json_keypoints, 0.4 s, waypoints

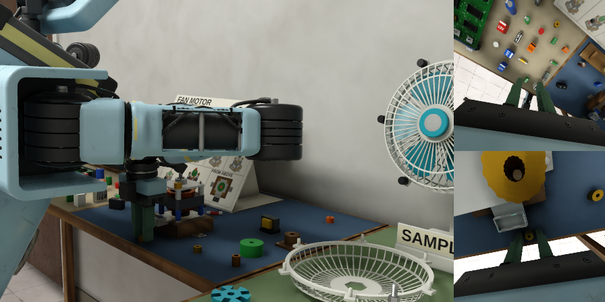R 321 -78 18, 0 0 -100, 0 -100 0, 27. L 403 332 171, 0 0 -100, 35 -94 0, 29. Base. Camera -249 -971 371, 66 73 -17, 75 -66 1
{"right": {"points": [320.3, -77.6, 138.3, 320.5, -54.3, 18.3, 320.6, -101.4, 18.4]}, "left": {"points": [403.6, 331.7, 291.4, 411.5, 309.1, 171.4, 394.7, 354.7, 171.5]}, "base": [0.0, 0.0, 0.000]}

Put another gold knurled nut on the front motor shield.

{"right": {"points": [319.8, -77.7, 133.3, 320.1, -54.0, 13.3, 320.1, -101.7, 13.3]}, "base": [0.1, 0.0, 0.000]}
